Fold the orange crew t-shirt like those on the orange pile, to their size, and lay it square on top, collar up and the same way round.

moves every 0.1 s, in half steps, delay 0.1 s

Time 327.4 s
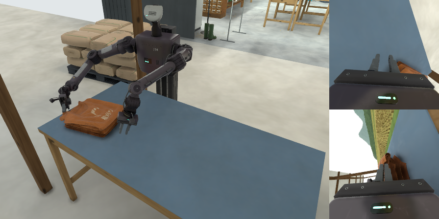C535 R323723567529517406495598517002e356670681 L433718507466594494408466483025e512632561

R509500516500488500500
R507500515500488500500
R506500513500488500500
R505504511498492501500
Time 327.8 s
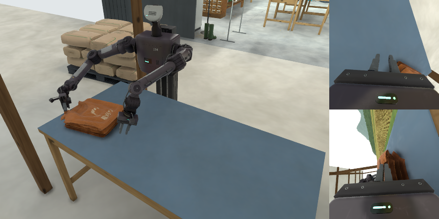C535 R325723570537518409493598516002e356670681 L433718507466594494408466483025e512632561

R506506506498496501500
R504506505500498500500
R503506503500498500500
hold
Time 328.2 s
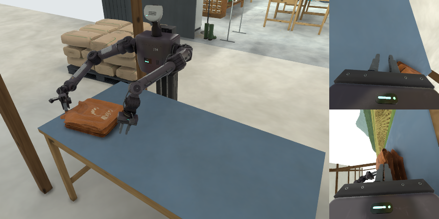C535 R325724572541517410492598516002e357671679 L433718507466594494408466483025e512632561

hold
hold
R503498503500500500514
hold
hold
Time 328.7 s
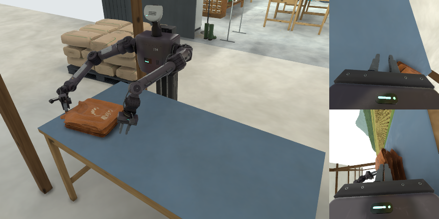C535 R325724572541517411492598516002e357672679 L433718507466594494408466483025e512632561

hold
hold
hold
hold
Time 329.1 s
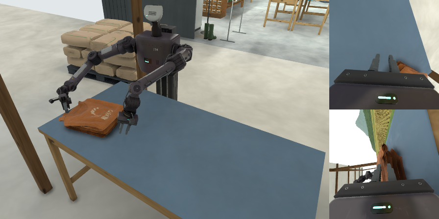C535 R325724572541517411493598516016e357671679 L433718507466594494408466483025e512632561

hold
R497498505500498500500
R493498513
R489496518501496502500
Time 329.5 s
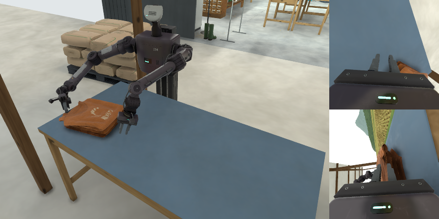C535 R325724573542517411492598516016e357672679 L433718507466594494408466483025e512632561

R485496526503494501500
R484494530502492499500
R483494533501492502500
R483492533501490502500
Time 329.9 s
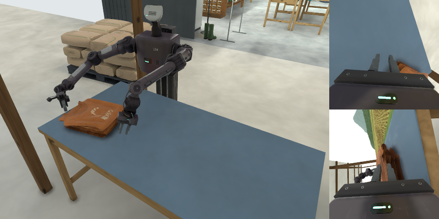C535 R321723578546519413491598516016e357671678 L433718507466594494408466483025e512632561

R486492536502490499500
R492494536500490500500
R495494539501488502500
R498494540501488502500
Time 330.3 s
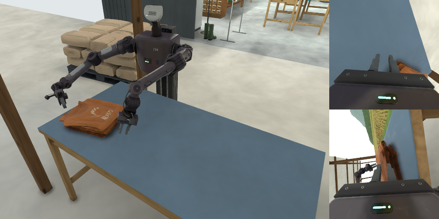C535 R318722586553519417489598516016e357672676 L433718507466594494408466483025e512632561

R500492542500490500500
R505494544500490500500
R509494548501488502500
R511494543503490501500
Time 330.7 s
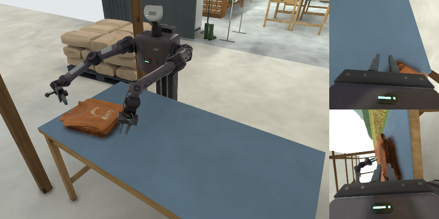C535 R318721596559520422488598516016e357671677 L433718507466594494408466483025e512632561

R511494536502492499500
R511496528500494500500
R510498520500494500500
R505498511
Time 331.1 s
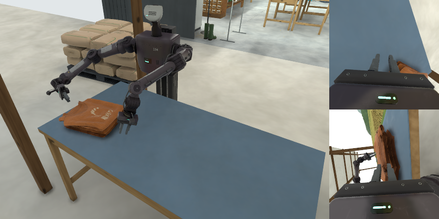C535 R319720603564521426486598516016e356669682 L433718507466594494408466483025e512632561

hold
hold
R508500504498500501520
R514502510
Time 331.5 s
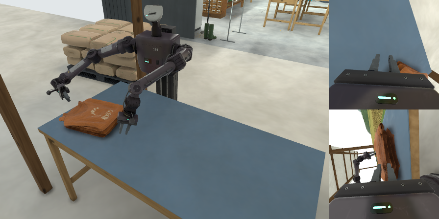C535 R320720604564521426486598516016e356669682 L433718507466594494408466483025e512632561

R519504515500502500500
R524506518
R529508518497502499500
R531510520
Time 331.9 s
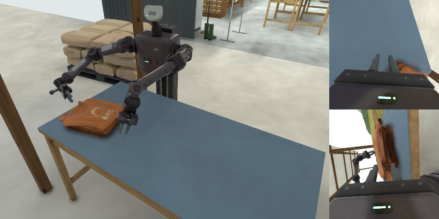C535 R324722607564520426487598515036e356667689 L433718507466594494408466483025e512632561

R531508518497502499500
R529506514
R527506513499502498500
R524506509
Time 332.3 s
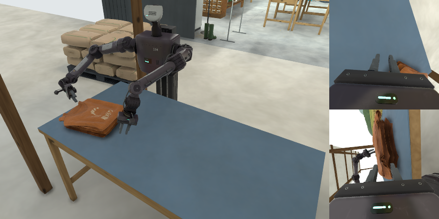C535 R330724610563518424488598514036e357665696 L433718507466594494408466483025e512632561

R521504506
R521500502498502501500
R520500496
R523500493
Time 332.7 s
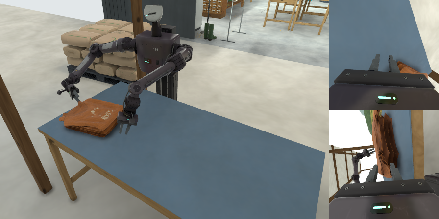C535 R334724611562518423489598514036e357664700 L433718507466594494408466483025e512632561

R525500486
R526502482
R525500480
R523498480
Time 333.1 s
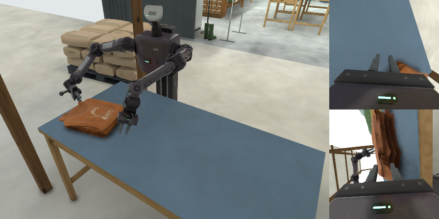C535 R339725607562518423489598514036e357662701 L433718507466594494408466483025e512632561

R519500486
R512500490
R507500496
hold
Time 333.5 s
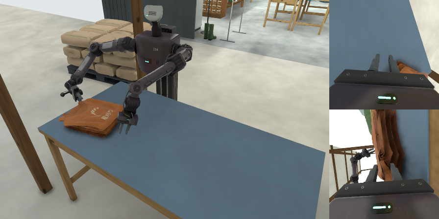C535 R342725604562518423489598513036e357662701 L433718507466594494408466483025e512632561

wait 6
R497498499
R495498497
R496500495
R498500494
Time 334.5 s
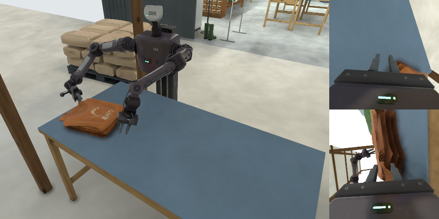C535 R342725603562518423489598514036e357662700 L433718507466594494408466483025e512632561

R496500495
R496500495
R499498496
hold
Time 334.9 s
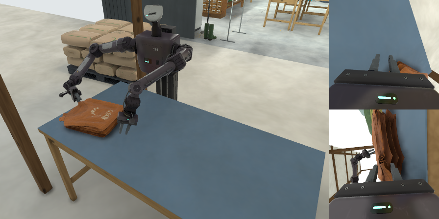C535 R340725602562518423489598513036e357663698 L433718507466594494408466483025e512632561

hold
R503500501500500500464
hold
hold
hold
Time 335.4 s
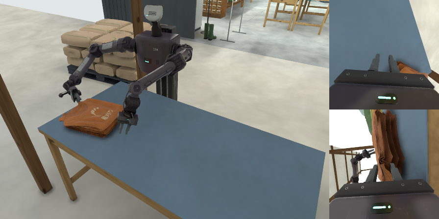C535 R340725602562518423489598513029e357663698 L433718507466594494408466483025e512632561

hold
hold
hold
hold
R501494502499500498500
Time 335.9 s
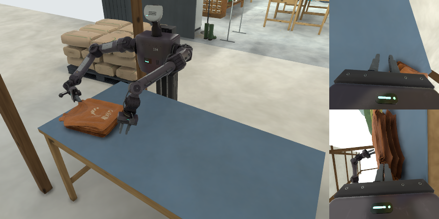C535 R340725602562518423489598514003e357663698 L433718507466594494408466483025e512632561

R501488502497498497500
R503482501494498495500
R502478499492500496500
R501478497492498494500
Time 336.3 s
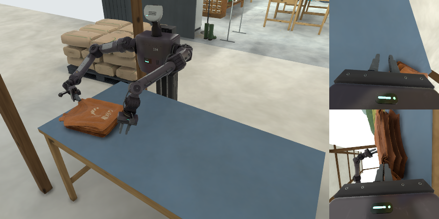C535 R340722602563514423491599511003e357664698 L433718507466594494408466483025e512632561

R501480497491498492500
R501486496494498494500
R498494494497496497500
R498496492
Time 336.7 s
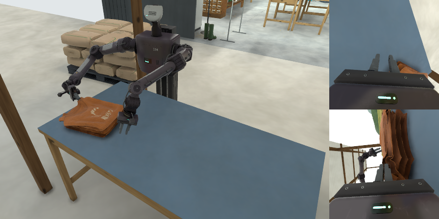C535 R339718601565507424496600506003e357667698 L433718507466594494408466483025e512632561

R496498489498496501500
R494498487500494500500
R493498483500496500500
R492498481501496502500
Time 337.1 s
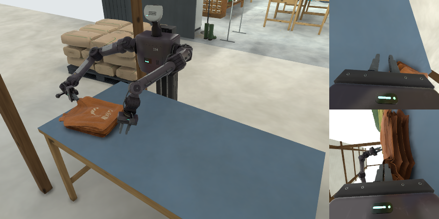C535 R338718598567507426496600505003e357669693 L433718507466594494408466483025e512632561

R493498479501496502500
R493498479500496500500
R494500481
R495498485498498501500
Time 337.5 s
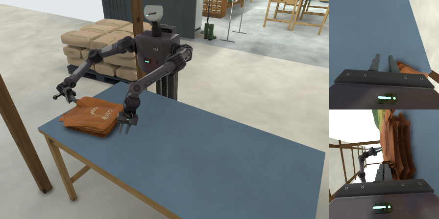C535 R336718593570507429495600505003e357670686 L433718507466594494408466483025e512632561

R496498489
hold
R502498499500500500500
hold
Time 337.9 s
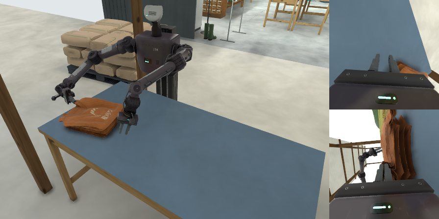C535 R335718591570507429495600505003e357671682 L433718507466594494408466483025e512632561

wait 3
R503502503
R503504503
R504504505
R504506507503500501500
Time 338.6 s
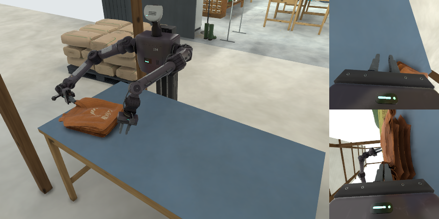C535 R335718591570507429495600505003e357671682 L433718507466594494408466483025e512632561

R504508507
R507508508501502502500
R507508508501502502500
R505508509
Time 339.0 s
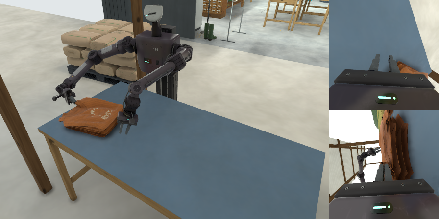C535 R336720593570508429494600506003e357671684 L433718507466594494408466483025e512632561

R506508506503500501500
R506506506
R506504505
R504504505
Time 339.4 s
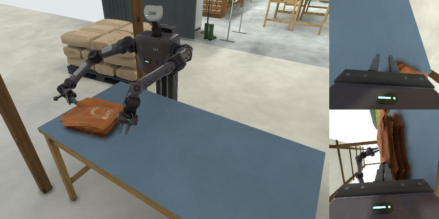C535 R337722594569510429493599507003e357671685 L433718507466594494408466483025e512632561

R503502503
hold
R503498501501502502500
hold
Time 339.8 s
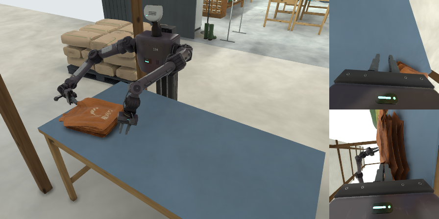C535 R337722595569510429493599507003e357671685 L433718507466594494408466483025e512632561

R503500501500500500500
hold
hold
R503498501500500500516
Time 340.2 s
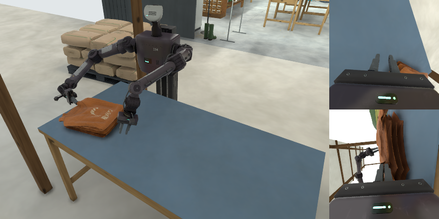C535 R337723595569510428493599508003e357670686 L433718507466594494408466483025e512632561

hold
hold
hold
hold
hold
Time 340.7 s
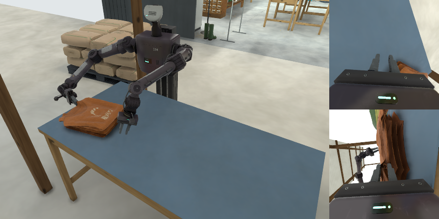C535 R337722595569510428493599508019e357670686 L433718507466594494408466483025e512632561

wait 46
R494500502
R486502502
R478502503501502502500
R472502504
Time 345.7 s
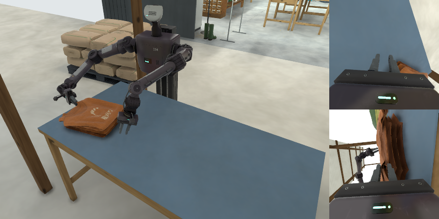C535 R335723595569510428493599508019e357671684 L433718507466594494408466483025e512632561

R471500513501502504500
R473500521503504503500
R475496527505504503500
R480492529506504505500
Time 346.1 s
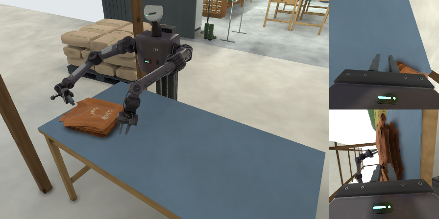C535 R328723597567513427491599509019e357672682 L433718507466594494408466483025e512632561

R482488531506504505500
R483484533506504505500
R485480534504504505500
R488478535504504505500
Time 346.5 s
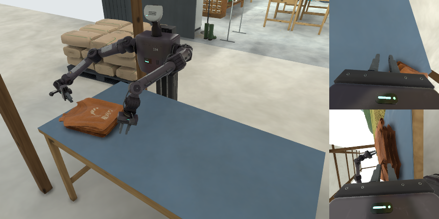C535 R323721604564518426489598514019e356668687 L433718507466594494408466483025e512632561

R492478536506502505500
R496478533504502505500
R499482525503502503500
R502488518503502501500
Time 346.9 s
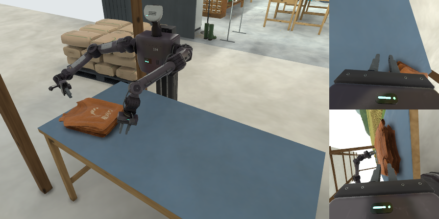C535 R321716611562523425485597517019e355661694 L433718507466594494408466483025e512632561

R501492510
hold
hold
R506490494503500503540
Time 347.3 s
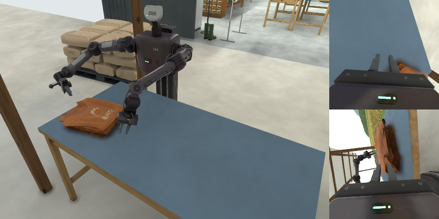C535 R321714614561524424485597519019e355659697 L433718507466594494408466483025e512632561

R508482491508502506540
R506480494508504506540
R508484498506502505540
R507486496506502505540
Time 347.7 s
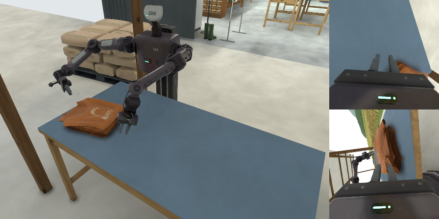C535 R321711612559529425482596523021e355653699 L433718507466594494408466483025e512632561

R506486494506502505534
R505486494505502503500
R503486495505504503500
R505488496506504505500e503476510
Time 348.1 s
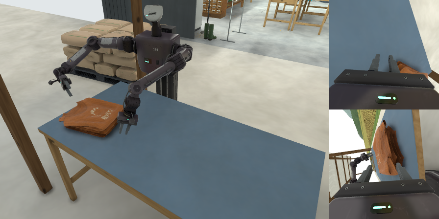C535 R322709611557534425480594527070e355648700 L433718507466594494408466483025e512632561

R510482493508502506500e504482511
R513476490511502507500e500488508
R519472488513502508500
R517470486513504508500
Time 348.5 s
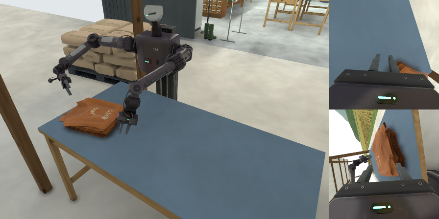C535 R323705609553540425478592533070e356644702 L433718507466594494408466483025e512632561

R516470483516506510500
R521464475521506514500
R527462466526508517500e498492494
R530468461526510517500e496492489
